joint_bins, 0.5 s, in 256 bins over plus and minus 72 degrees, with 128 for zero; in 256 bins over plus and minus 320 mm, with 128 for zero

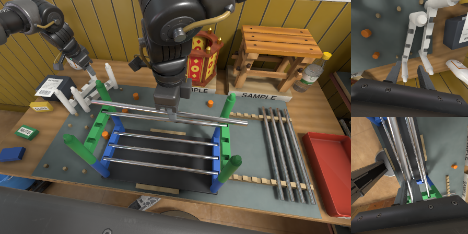R joints 124 -10 -105 103 -64 29 -61, 394 58 351, 0 -5 -100, 100 -6 0, 13. L joints 97 43 -115 60 -60 8 84, 673 492 216, 28 3 -96, 43 89 15, 43. Torso joints 850. Base. Head 9 54. Camera 121 12 716, 58 9 -81, 15 -99 0

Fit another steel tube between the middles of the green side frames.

115 120 120 125 132 115 126 0 128 129 128 129 128 128 128 100 128 128 128 128 128 128
